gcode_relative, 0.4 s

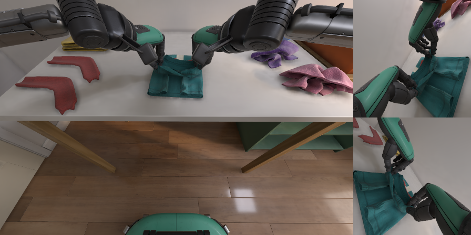R 614 -72 867, 36 -2 -93, 81 50 30, 0, tips 17 39 124, 22 53 126, 5 52 126, -13 47 122, -28 48 109. L 616 62 867, 35 -1 -94, -76 58 -29, 0, tips 16 -39 124, 23 -52 126, 6 -50 127, -12 -47 122, -28 -49 109. Base. Head 0 32. Camera 246 0 1084, 59 0 -81, 0 -100 0

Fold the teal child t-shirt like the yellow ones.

T1 G91 G1 X-20.6 Y1.9 Z-11.6 A-1.0 B-9.1 C1.6 S0.0
T1 M100 (middle) 0.1 -0.9 -0.3
T2 G91 G1 X-21.5 Y2.4 Z-11.2 A0.6 B-9.2 C-1.8 S0.4
